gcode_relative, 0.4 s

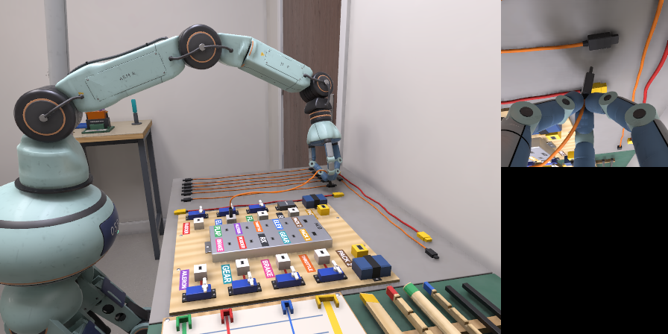R 652 -15 51, 2 -42 -91, 79 -55 28, 2, tips 0 -10 147, 7 5 147, -8 5 147. Base. Camera 302 -831 367, 15 94 -31, 98 -17 -4

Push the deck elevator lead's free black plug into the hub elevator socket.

G91 G1 X0.2 Y-0.1 Z-7.7 A-0.3 B2.9 C-0.7 S0.2
